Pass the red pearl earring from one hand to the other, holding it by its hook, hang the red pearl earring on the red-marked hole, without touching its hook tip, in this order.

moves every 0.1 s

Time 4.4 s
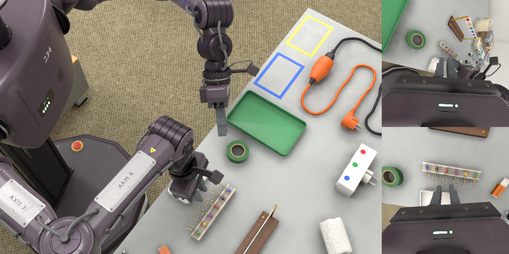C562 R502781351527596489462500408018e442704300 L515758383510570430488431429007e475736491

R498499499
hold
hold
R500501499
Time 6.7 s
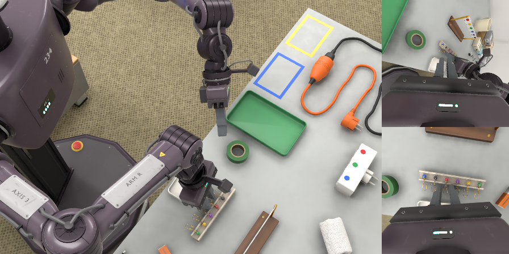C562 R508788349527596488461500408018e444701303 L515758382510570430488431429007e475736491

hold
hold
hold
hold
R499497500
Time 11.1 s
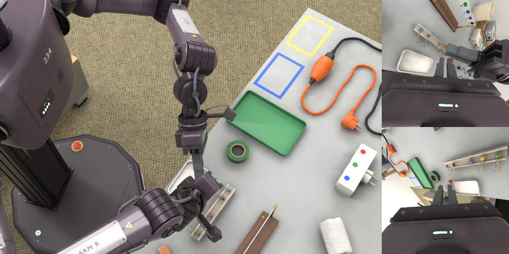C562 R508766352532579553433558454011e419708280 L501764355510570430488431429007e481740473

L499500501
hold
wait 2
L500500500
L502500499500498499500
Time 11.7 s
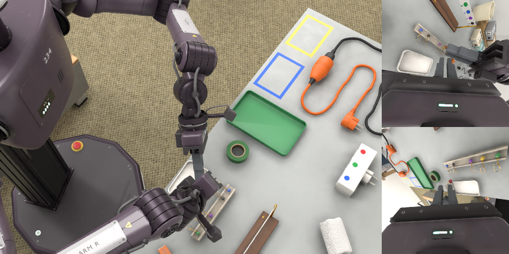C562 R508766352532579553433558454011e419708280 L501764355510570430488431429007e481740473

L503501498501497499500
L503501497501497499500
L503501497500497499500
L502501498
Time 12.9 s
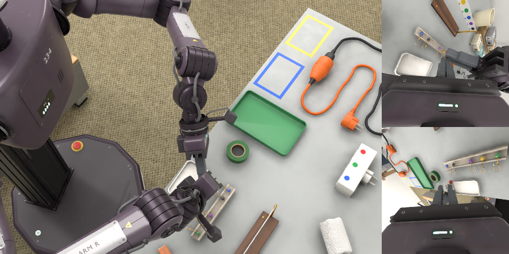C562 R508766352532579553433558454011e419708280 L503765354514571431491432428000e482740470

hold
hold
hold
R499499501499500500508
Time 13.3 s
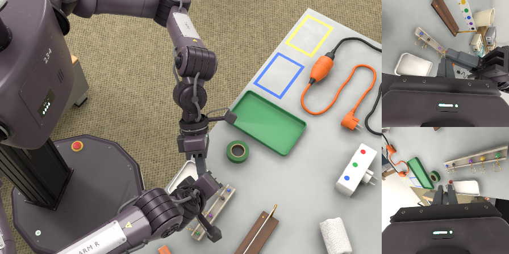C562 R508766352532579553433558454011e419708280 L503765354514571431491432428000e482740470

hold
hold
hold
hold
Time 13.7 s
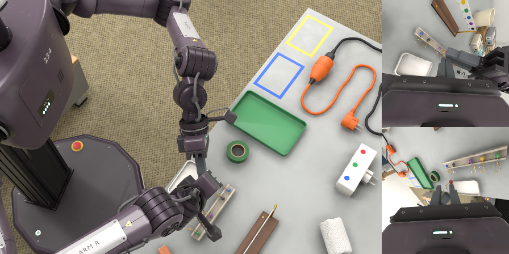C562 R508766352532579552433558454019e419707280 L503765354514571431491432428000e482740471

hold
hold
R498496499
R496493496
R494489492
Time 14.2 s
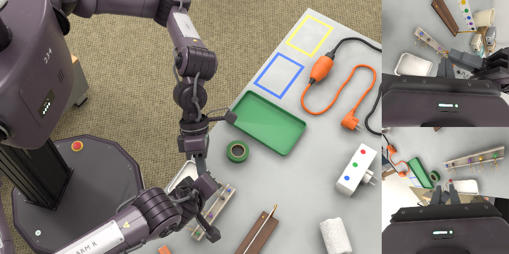C562 R507765351532579552433558454019e418707280 L503765354514571431491432428000e482740470

R493487488498500499500
R494489484494500498500 L500500501500500499500
R494494480489499498500 L502501501501500498500
R494495475486498497500 L506502500504502495500
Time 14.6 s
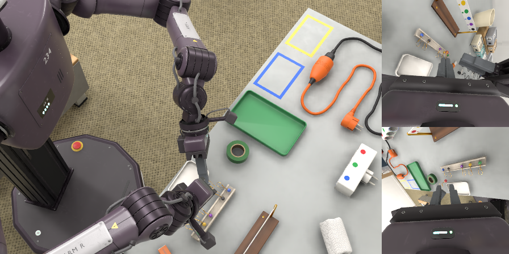C562 R504761343534584543435554447019e414704278 L504766354516572432489433427000e482740470

R493495471484498497531 L510503498506503491500
R492495469483499497500 L513505496507504488500
R492495470482499497500 L517506496508505486500
R492494470482498497500 L519506496509505486500
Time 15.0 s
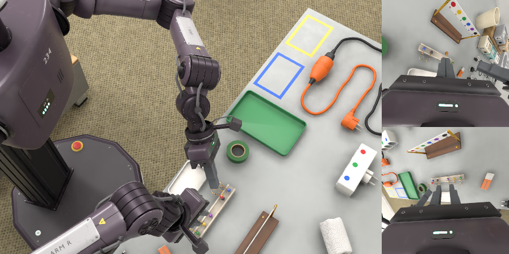C562 R501759329538590521439541432021e411699277 L511769352525576439472446421000e484737466

R493494472484498497500 L519506495509505486500
R494495474485499497500 L520506495509505485500
R494496478487499498500 L520506494509505485500
R495495483490499498500 L521505494509504486500
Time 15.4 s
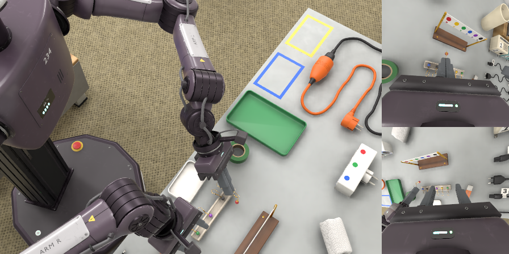C562 R499757317541591503442529424050e408697277 L521772348538577448456465417000e486732459

R496496488493499499500 L522505493509504486500
R498498493495500499500 L522504492508505486500
R499499497497500499500 L521504493507504487500
L519504494507504489500
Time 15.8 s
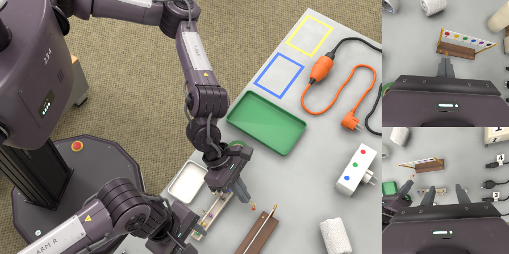C562 R498756314543590497443525422050e407696276 L531774345550574455446486417000e488729453

L517502495506503490500
R499499501 L513501495504503492500
L510501496503502494500
L507501498503501495500
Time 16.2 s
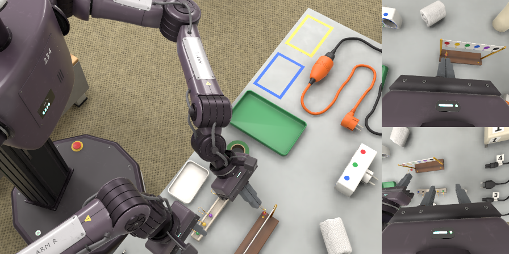C562 R498756314543590497443525422050e407696276 L537776342556571458442498419000e488726449

L504500500502501497500
L501499500
hold
hold
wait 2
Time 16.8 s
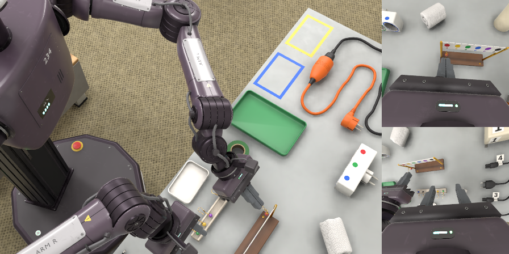C562 R498756314543590497443525422050e407696276 L537776342557571458441500419000e488726448

L499500501500500499500
hold
hold
hold
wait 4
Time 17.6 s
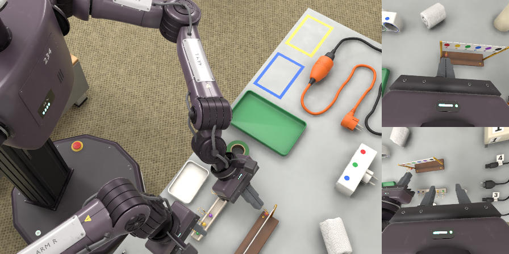C562 R498756314543590497443525422050e407696276 L537776342557571458441501419000e488726448

L501498501
L502498501
L502499500500500501500
L503499499
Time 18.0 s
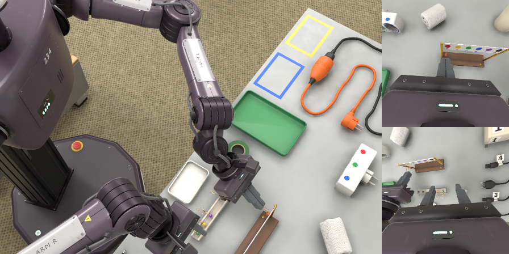C562 R498756314543590497443525422050e407696276 L538776342557571458441500419000e488726447

L503498499
L502499499
L501499499
hold
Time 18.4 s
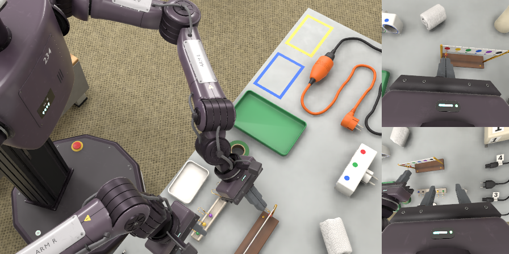C562 R498756314543590497443525422050e407696276 L539776341556571459441500419000e488725446

L502499500
hold
hold
L501499500
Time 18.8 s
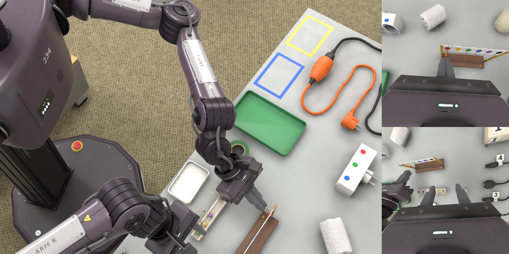C562 R498756314543590497443525422050e407697276 L539775341556572459441500420000e488725446

L500499500
L499499500
hold
hold
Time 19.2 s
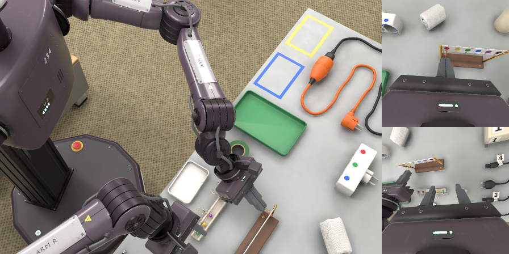C562 R498756314543590497443525422050e407697276 L539776341556571459441500419000e488725446

L501499500
hold
L502499500
hold
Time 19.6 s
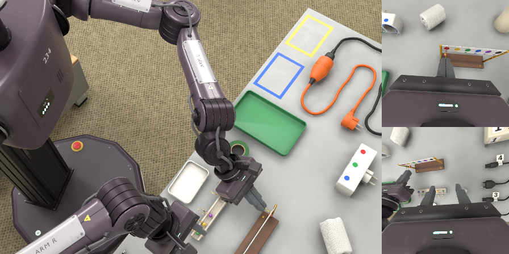C562 R498756314543590497443525422050e407697276 L539776341556572459441500420000e488725446

hold
L500499501
L499499502
L497499503
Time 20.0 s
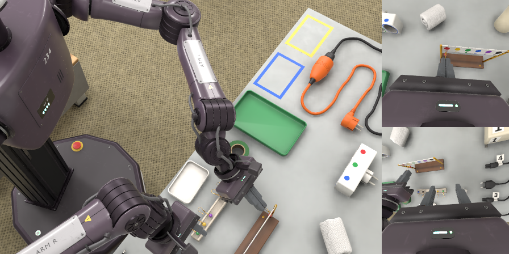C562 R498756314543590497443525422050e407697276 L539775341556571459441500419000e488725446

L496499503
L497499503
hold
hold
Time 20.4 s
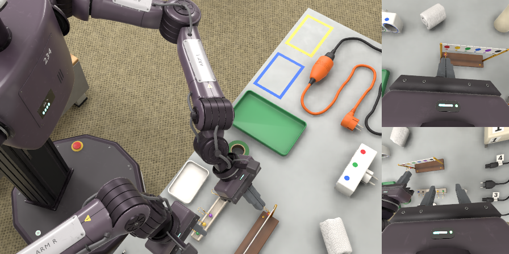C562 R498756314543590497443525422050e407696276 L538776341557571459441500419000e488726447

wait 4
L499500500
hold
L500500500
hold
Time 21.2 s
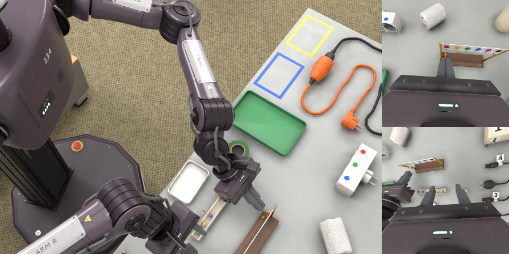C562 R498756314543590497443525422050e407696276 L538776341557571459441500419000e488726446

L501499500
hold
L500499500
L500499500
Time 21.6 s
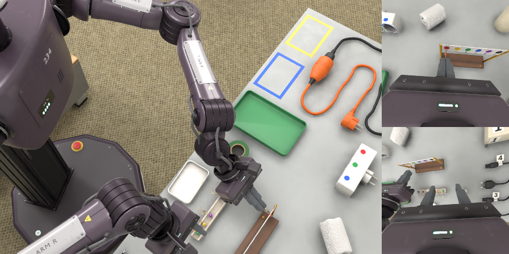C562 R498756314543590497443525422050e407696276 L539776340557571459441500419000e488726446

L501499500
L501499500
L500499500
hold
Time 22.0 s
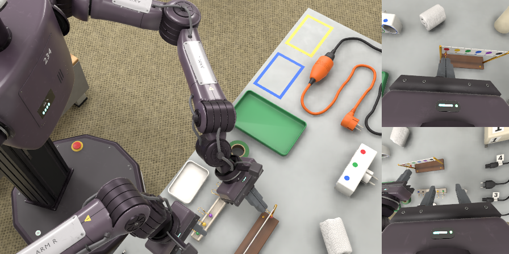C562 R498756314543590497443525422050e407696276 L540776340557571459441500419000e488725445

hold
hold
L500499501
L501499500
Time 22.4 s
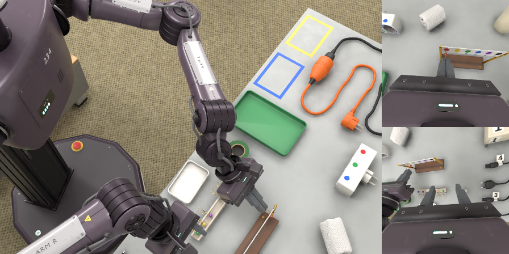C562 R498756314543590497443525422050e407696276 L540776340557571459441500419000e488725445

L502499499
L502499499501500502500
L502499500503500504500
L502498500505500507500
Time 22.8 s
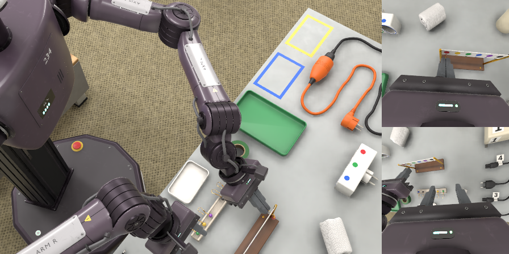C562 R498756314543590497443525422050e407696276 L541776339553575461441500419000e488724442

L501498499507500509500
L501498500507500509500
L501499500507500509500
L501498501506500507500
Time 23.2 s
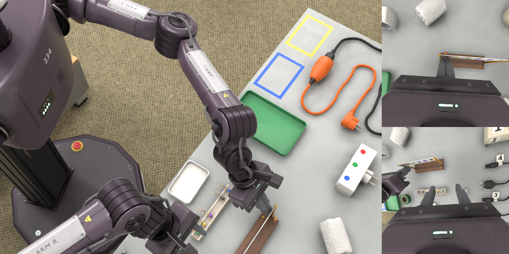C562 R498756314543590497443525422050e407696276 L542776338542586469441500420000e486719431

L499498501504500505500
L499498502502500503500
L499499502
hold
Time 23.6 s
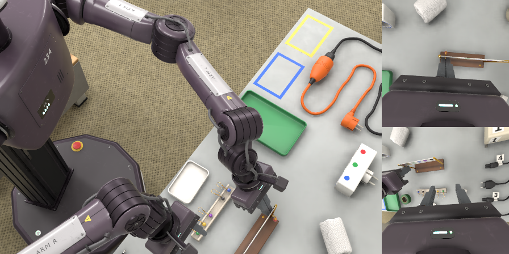C562 R498756314543590497443525422050e407696276 L542776338538588472440500420000e485717426

hold
L499499502500500500510
L499499502500500500508
hold
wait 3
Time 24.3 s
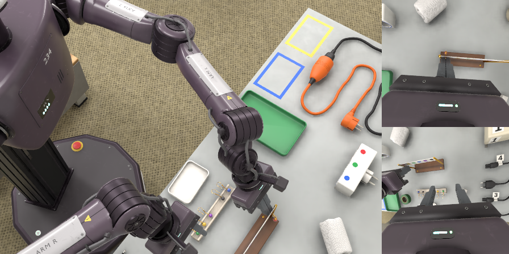C562 R498756314543590497443525422050e407696276 L542776338538588472440500420001e485717426

hold
hold
L500499503
L498499504
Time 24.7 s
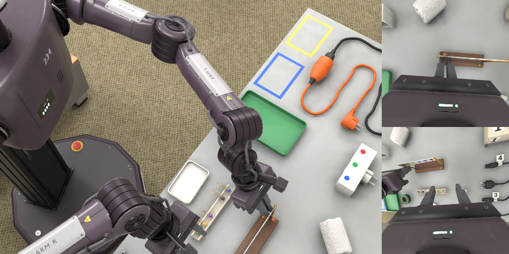C562 R498756314543590497443525422050e407696276 L542776338538588472440500420006e484717426

L496498505
L492496507
L488495510500500500540
L487492516500500500540
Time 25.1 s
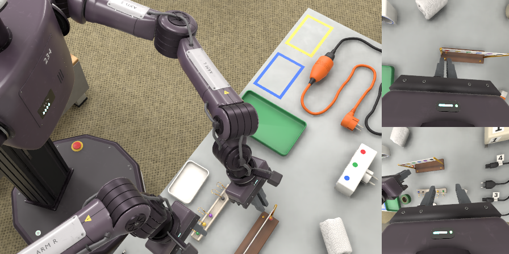C562 R498756314543590497443525422050e407696276 L538774341539588472441500420006e486718430

L486487521499500500540
L484481527499500500540e508495528
L483477533500500500539e508482530
L483477533e507477531
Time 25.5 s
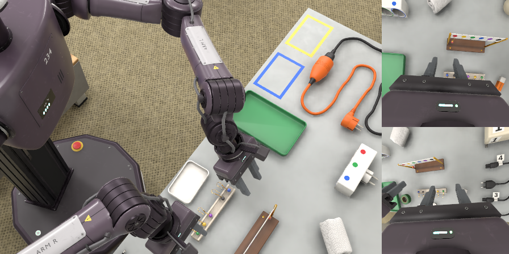C562 R498756314543590497443525422050e407697276 L532766354539587471441500420047e490715443

Re502497501 L484480530e504477527
L489487521e503483518
L494492511e501489508
L497497504
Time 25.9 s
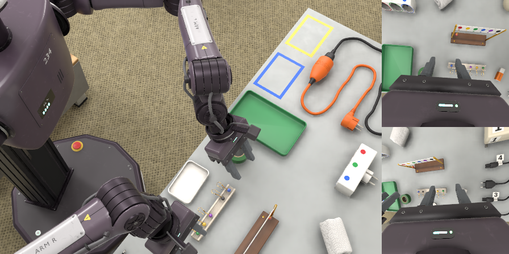C562 R498756314543590497443525422050e407696276 L528760361539587471441500420050e491708453

hold
hold
hold
hold
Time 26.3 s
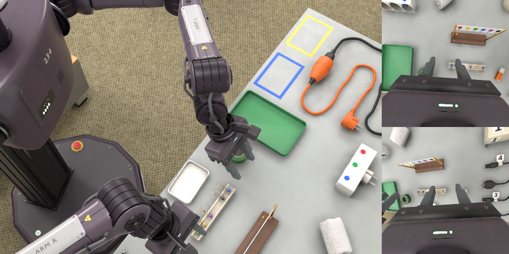C562 R498756314543590497443525422050e407696276 L528761361539588472441500420050e491707453

hold
hold
hold
hold
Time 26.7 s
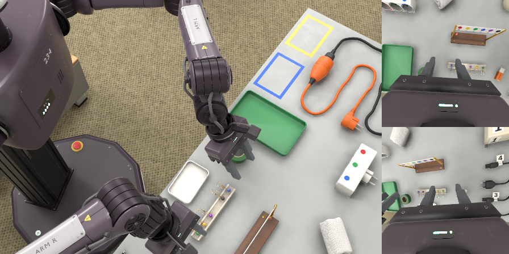C562 R498756314543590497443525422050e407696276 L528761361539588472441500420050e491707453

done
